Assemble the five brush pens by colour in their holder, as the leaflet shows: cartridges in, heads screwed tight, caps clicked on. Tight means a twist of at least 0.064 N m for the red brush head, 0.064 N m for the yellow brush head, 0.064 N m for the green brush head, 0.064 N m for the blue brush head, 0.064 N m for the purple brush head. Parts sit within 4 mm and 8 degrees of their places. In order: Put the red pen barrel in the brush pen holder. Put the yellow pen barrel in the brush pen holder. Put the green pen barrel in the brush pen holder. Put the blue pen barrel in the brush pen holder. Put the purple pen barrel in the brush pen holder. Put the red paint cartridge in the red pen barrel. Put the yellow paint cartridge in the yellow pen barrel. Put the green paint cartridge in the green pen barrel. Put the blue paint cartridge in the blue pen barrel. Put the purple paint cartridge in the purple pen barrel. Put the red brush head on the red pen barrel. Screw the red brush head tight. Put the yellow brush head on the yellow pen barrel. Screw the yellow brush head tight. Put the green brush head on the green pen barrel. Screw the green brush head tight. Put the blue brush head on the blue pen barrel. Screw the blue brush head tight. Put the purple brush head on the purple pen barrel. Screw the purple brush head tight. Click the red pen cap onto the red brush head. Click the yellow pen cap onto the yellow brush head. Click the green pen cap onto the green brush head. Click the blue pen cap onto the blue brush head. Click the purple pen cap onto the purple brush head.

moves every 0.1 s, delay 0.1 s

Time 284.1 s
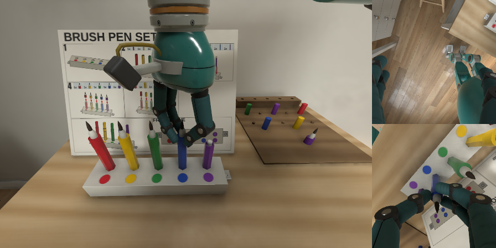C536 R499538291502600499431502572007t500488645i512509645m488515646e571485309 L398465237499600500592501540126t500575645i512426647m488426647e395416163 E476537

R501500501500518500500i500495498m500484494
R501500501500507500500
Ri500498499m500483493
hold
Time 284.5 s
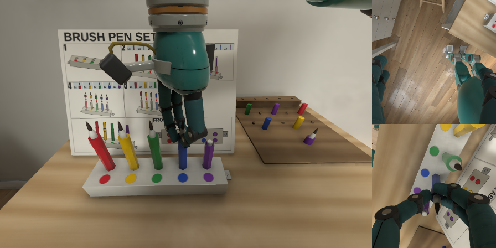C536 R499538291501600499452501588006t500488645i512507645m488516646e570486308 L398465237499600500592501540126t500575645i512426647m488426647e395416163 E476537

Rt500511495i500499499m500487495
Rt500504499i500499500m500495499
Rt500499500i500501500m500501500
Rt500498500i500502500m500502500
Rt500497500i500504500m500503500
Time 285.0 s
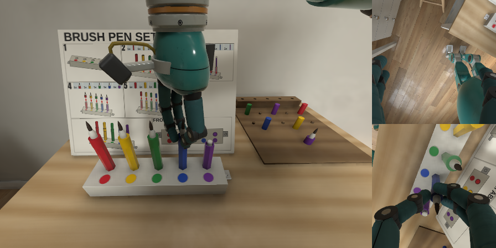C536 R499538291501600499453501588009t500487645i512507645m488518647e570486308 L398465237499600500592501540126t500575645i512426647m488426647e395416163 E476537

Rt500496500i500506501m500503500
Rt500493500i500513502m500506500
Rt500494500i500514502m500503500
Ri500510501m500500499
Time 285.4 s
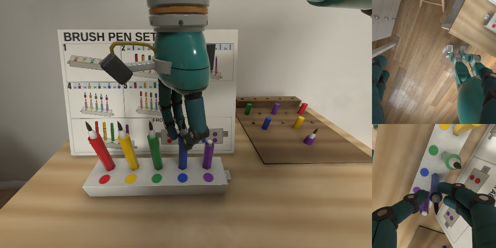C536 R499538291502600499453501588021t500481645i512516646m488522647e571486308 L398465237499600500592501540126t500575645i512426647m488426647e395416163 E476537

Rt500498500i500503501m500498500
R500498500
R500488500i500499500
R500477500
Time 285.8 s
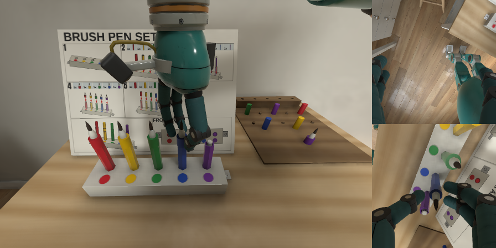C536 R499537291502600499453501588026t500478645i512521647m488521647e571486308 L398465237499600500592501540126t500575645i512426647m488426647e395416163 E476537

R500468500e497477505
R503467500500498500500e501467506
R518476505500490500500e519471502
R537488511500480500500
